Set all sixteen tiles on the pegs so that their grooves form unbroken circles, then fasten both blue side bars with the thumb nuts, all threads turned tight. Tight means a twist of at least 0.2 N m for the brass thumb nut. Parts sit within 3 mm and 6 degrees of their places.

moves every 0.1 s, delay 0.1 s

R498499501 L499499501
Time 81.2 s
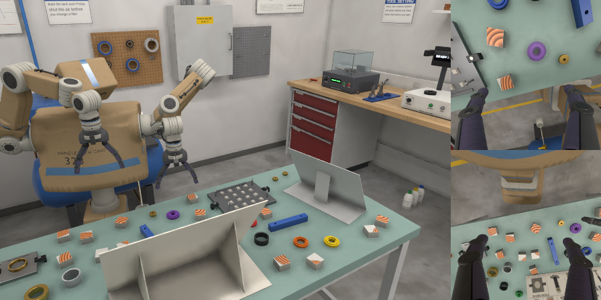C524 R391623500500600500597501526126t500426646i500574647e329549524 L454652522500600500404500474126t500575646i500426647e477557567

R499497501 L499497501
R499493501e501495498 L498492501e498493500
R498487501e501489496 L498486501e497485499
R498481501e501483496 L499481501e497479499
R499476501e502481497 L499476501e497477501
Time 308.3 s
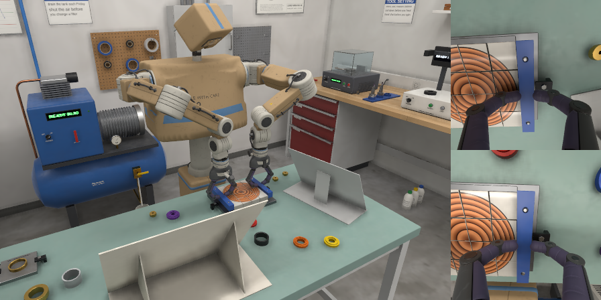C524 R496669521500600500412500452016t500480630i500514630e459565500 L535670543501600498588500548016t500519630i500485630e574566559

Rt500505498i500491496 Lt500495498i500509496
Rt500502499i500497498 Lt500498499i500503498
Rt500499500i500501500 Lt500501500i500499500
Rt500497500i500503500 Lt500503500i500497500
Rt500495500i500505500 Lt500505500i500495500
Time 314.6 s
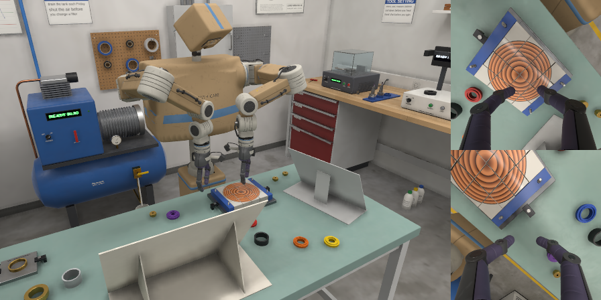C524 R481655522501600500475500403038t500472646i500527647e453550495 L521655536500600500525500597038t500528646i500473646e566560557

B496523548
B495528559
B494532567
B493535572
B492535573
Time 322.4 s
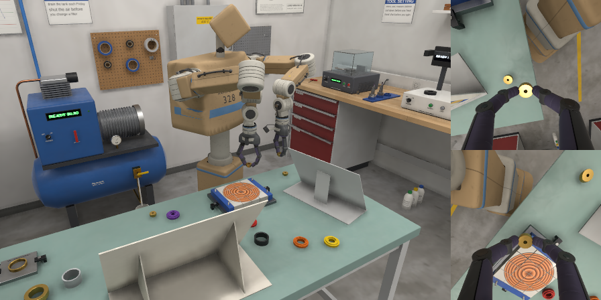C524 R526654566501600500592500461020t500481646i500517646e522551525 L564655594500600500469500595020t500518645i500482646e593560631

R499499501500500501500 L499499501
hold
hold
B500498497
B502491484
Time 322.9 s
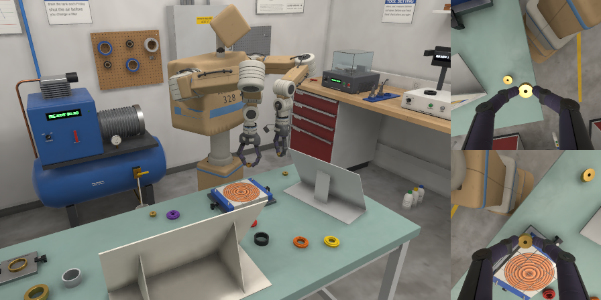C524 R526654566500600500592500461020t500481646i500517646e522551524 L564655594500600500469500595020t500518645i500482646e593561631

B503482467
R497499497 B504474452
B505468441
B506465435
B506463434
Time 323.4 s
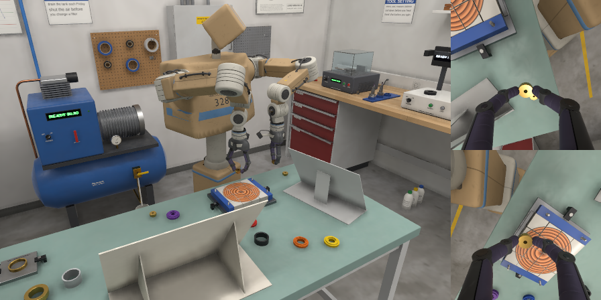C524 R509654547500600500583501445020t500481646i500517646e497551507 L551655568500600500487500599020t500518645i500482646e586561599

B506466439
B505471448
R500498503499500500500 B503479461
R501498503 B502488479
hold
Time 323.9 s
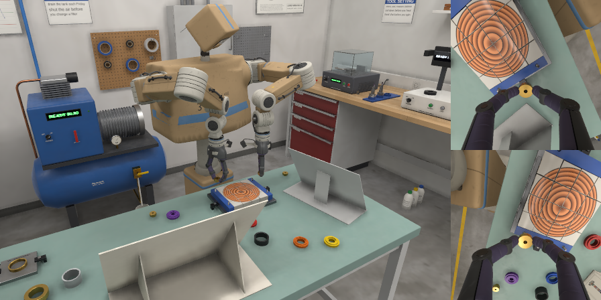C524 R491654534500600500573500432020t500481646i500517646e474551497 L536655547500600500504500600020t500518645i500482646e577561572

hold
hold
hold
R498499500 L499498498500499500500
L502498491500493500500
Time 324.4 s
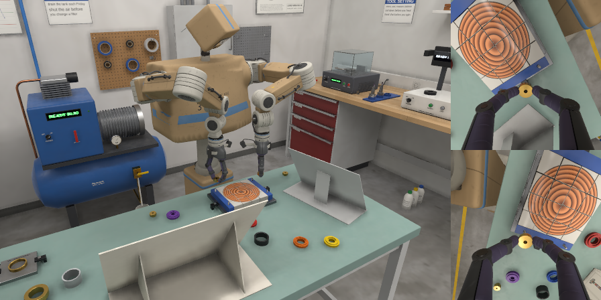C524 R491654534500600500573500432020t500481646i500517646e474551496 L537655547500600500503500600020t500518645i500482646e576561572

L505498482500485500500
L507498475500480500500
L508497471499479500500
L507497475499482500500
L505498481500485499500
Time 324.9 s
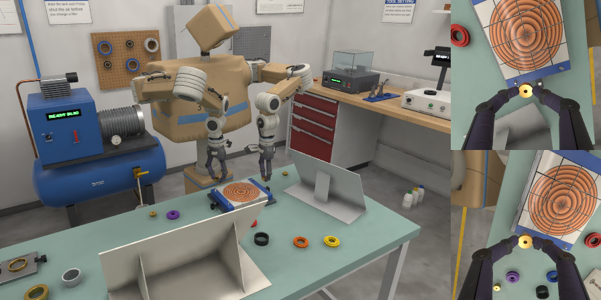C524 R492654534500600500573500432020t500481646i500517646e474551497 L541654534499600500471500596020t500518645i500482646e573562570

L502499491500492499500
L500499498499497500500
L500498501
hold
hold
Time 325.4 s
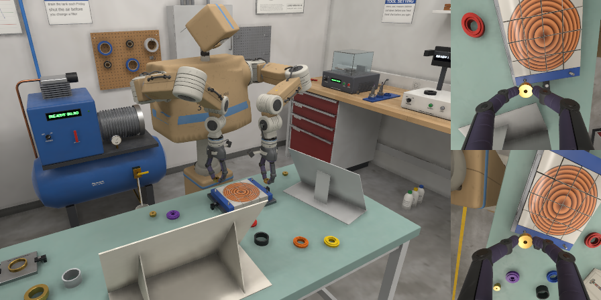C524 R492654534500600500573500432020t500481646i500517646e474551497 L542654531500600500463500593020t500518645i500482646e572563569

hold
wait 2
R496503498 L504504503
R493507495 L508510504
R493508495 L509510503
R494506496 L507507502
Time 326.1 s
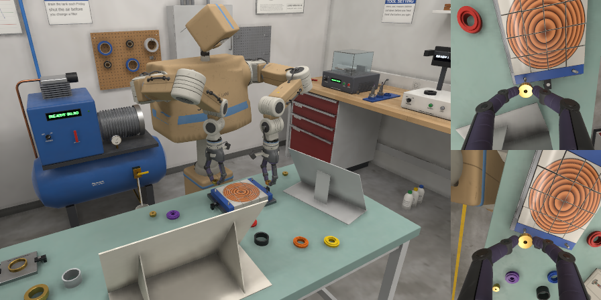C524 R490657532500600500573500432020t500481646i500517646e473553495 L544658532500600500463500593020t500518645i500482646e574565570

R495504497 L504505503
R495503498 L503503503
R496502499
R498502499
hold
